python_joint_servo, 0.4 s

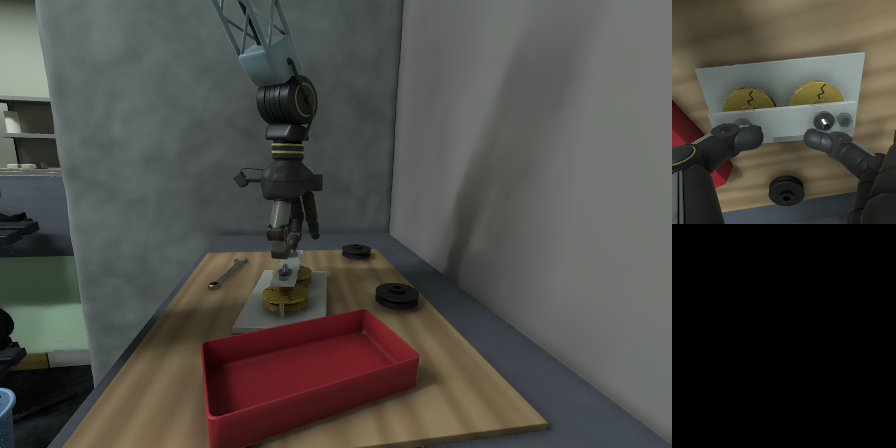R joints -2 42 25 110 -30 35 -26, 638 237 112, 0 0 -100, 28 96 0, 43, tips 0 -34 158, 30 125 157, 0 32 160, -30 118 163. Torso joints 541. Camera 629 -373 299, 16 96 -21, 99 -16 2
arm.servo_j([-0.043, 0.734, 0.443, 1.915, -0.526, 0.605, -0.461])
arm.gripper.move(0.043)
arm.move_thumb(0.000, -0.034, 0.158)
arm.move_index(0.030, 0.125, 0.157)
arm.move_middle(0.000, 0.032, 0.160)
arm.move_ring(-0.030, 0.118, 0.163)
torso.move(0.541)

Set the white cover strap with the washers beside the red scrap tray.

arm.servo_j([-0.198, 0.698, 0.241, 1.912, -0.292, 0.561, 0.234])
arm.move_thumb(0.000, -0.035, 0.159)
arm.move_index(0.030, 0.126, 0.156)
arm.move_ring(-0.030, 0.124, 0.158)
